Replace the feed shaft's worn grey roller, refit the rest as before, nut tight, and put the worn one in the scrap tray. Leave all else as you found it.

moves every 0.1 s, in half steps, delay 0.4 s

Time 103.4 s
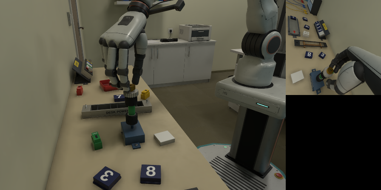C523 R490548385499600499446499416036t521540677i535602679m509593677r486557594l470555584e596451450

R531492515t507502500i500501500
R516494514t505503500
Rt501501500
hold
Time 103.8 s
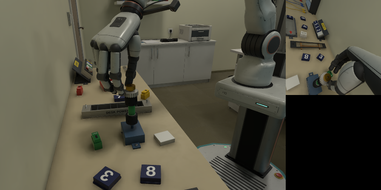C523 R489548378500600501446500416033t515538676i534592678m509593678r486557594l470555584e593453447

hold
Rt499503500i500498500m500497500
R502500501t499505500i500496500m500495500
Ri500496500m500495500
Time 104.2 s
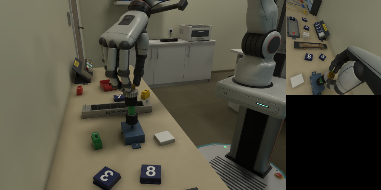C523 R493547380499600500445499416031t522540677i534593678m509593678r486557594l470555584e597451449

Rt500505500i500496500m500495500
Rt500499500i500496500m500495500
Rt500499500i500496500m500494500
Rt500502499i499500500m500499499
